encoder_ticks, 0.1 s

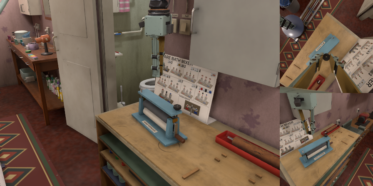R joints -7 34 91 -1 55 -109, 836 94 288, 1 -1 -100, 90 44 0, 30. Torso joints 164. Base. Camera 151 -632 591, 58 72 -38, 78 -62 0
1969,2432,3085,2038,2672,808,30,164,0,0,2048

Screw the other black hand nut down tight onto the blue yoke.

1934,2430,3073,2044,2688,635,0,164,0,0,2048
